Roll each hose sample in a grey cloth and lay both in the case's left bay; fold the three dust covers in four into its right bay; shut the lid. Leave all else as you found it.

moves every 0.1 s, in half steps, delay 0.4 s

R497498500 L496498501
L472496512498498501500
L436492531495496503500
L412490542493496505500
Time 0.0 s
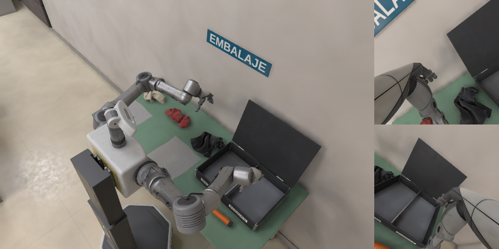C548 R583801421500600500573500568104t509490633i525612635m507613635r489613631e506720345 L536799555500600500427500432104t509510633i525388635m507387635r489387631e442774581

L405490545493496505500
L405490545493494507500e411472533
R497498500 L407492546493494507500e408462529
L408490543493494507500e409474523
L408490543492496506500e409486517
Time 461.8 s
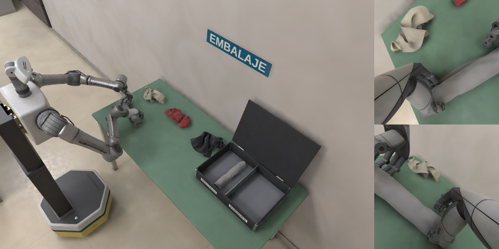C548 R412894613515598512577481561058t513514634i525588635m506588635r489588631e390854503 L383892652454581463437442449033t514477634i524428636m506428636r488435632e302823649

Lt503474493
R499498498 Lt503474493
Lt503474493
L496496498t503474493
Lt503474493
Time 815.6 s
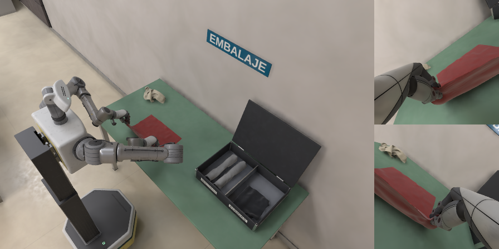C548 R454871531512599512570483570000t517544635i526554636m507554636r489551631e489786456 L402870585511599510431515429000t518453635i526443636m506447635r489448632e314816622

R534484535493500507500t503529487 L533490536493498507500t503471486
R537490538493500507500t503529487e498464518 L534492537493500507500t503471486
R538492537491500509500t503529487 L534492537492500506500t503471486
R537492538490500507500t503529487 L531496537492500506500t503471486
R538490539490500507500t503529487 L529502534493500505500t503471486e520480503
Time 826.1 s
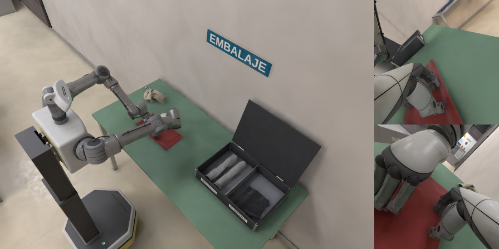C548 R466896599502600503429499571041t514522634i525579636m507579636r489580632e462798513 L445896578505600505430500571041t514478634i525421635m507421635r488420631e363788615

R499502496 L497502495
R498504497 L497504495
R498504497 L497504495
R498506497 L497504495
Rm500501500
L498504497500500500500
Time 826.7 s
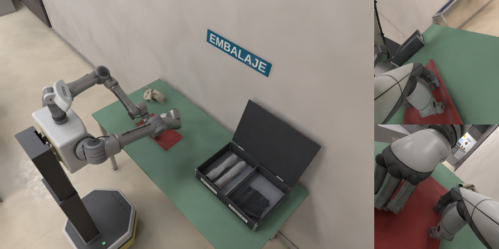C548 R466897599502600503429499571041t514522634i525579636m507579635r489580632e462799513 L445897578505600505430500571041t514478634i525421635m507421635r488420631e363789615

L498506497i500499501
hold
Ri500501500 Li501498501
hold
Li501497500
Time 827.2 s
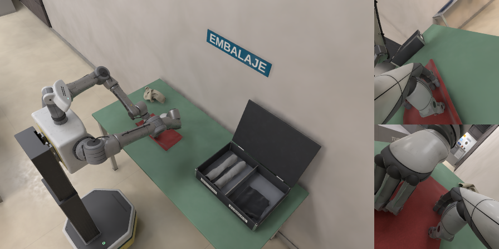C548 R466897599502600503429499571042t514522634i525579635m507579635r489580632e461800513 L446897578506600504430501571041t514478634i524422635m507421635r488420631e363789615

Rm499501500
Rt501504500i500497500m500497500r500496500 Lt501496500i500503500m500504500r500503500
Rt501505500i500495500m500495500r500494500 Lt501495500m500505500r500505500
Li500504500m500505500r500505500
Rt501505500i500495500m500495500r500494500 Lt501495500i500505500m500505500r500505500
Rt501505500i500495500m500495500r500494500 Lt501496500m500505500r500505500
Rt501505500i500495500r500494500 Lt501496500i500504500m500505500r500505500
Rt501505500i500495500m500495500r500494500 Lt501496500i500504500m500505500r500505500
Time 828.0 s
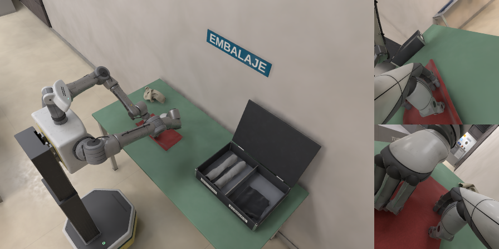C548 R466897599502600503429500571037t514524634i525576635m507576635r489575632e461800513 L446897578506600504430501571035t514475634i525423635m507424635r489423631e363789615

Rt501506500i500495500m500495500r500494500 Lt501496500i500504500m500505500r500505500
Rt501506500i500495500r500494500 Lt501496500i500504500m500505500r500505500
Rt501506500i500495500m500495500r500494500 Lt501496500i500504500m500505500r500505500
Rt501506500i500495500m500495500r500494500 Lt501496500i500504500m500506500r500505500
Rt501506500i500495500r500494500 Lt501496500i500504500m500506500r500505500
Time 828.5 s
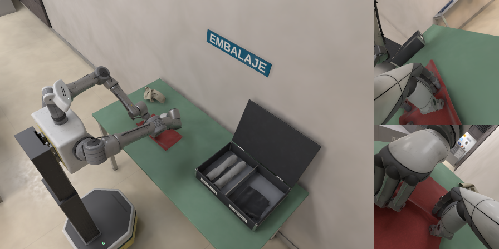C548 R467897599502600503429500571026t515528635i525569635m507569635r489567632e461800513 L446897578506600504430502571023t515469634i525428635m507432635r489431631e363789615

Rt501507500i500494500m500495500r500494499 Lt501496500i500504500m500506499r500505500
Rt501507500i500494500m500495500r500494499 Lt501496500i500504500m500506499r500505500
R497504495t501507499i500494499m500495500r500495500 Lt501495500i500504500m500506500r500505500
Rt501508499i500493499m500495500 Lt501495500r500505500
R496506498t500502499i500494499m500495500r500498500 Lt501494500i500504501m500506500r500505500
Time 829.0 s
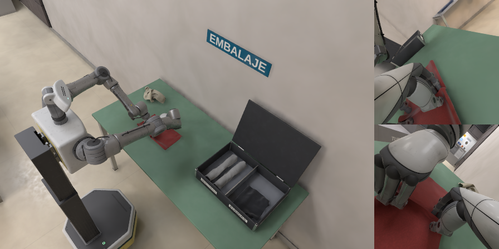C548 R467897599502600503429500571012t516534635i525562636m507563635r489558632e461800513 L446897578506600504430501571011t516464634i524434635m507440636r489439631e363789615

Ri499494499m500494500 Lt501493499r500505500
Ri499494499m500494500 Lt501497499i500505500m499502499
Rt502515496i498494498m500497498 L494506499i500507500
Rt503526491i497489495m499495496 Li500507499
Rt505536486i495485493m499493495 Li500507499
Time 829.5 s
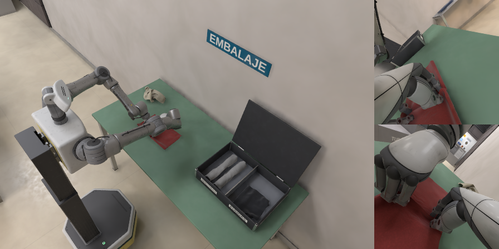C548 R466896599502600503429499571003t516537635i526556636m507556636r489552632e461800513 L446897578506600504430501571004t516462636i524439636m507445637r489446632e363789615

R498506494t504535486 Lt501490497i499504498m500504498
Rt504534486i495487494 L493506497t502479493i498509496m500507496
Rt504534486i493489495m499490495 Lt504469488i497514493m499510495
Rt504534486 Lt504468487i497515493
Rt504534486i497485493 Lt504468487
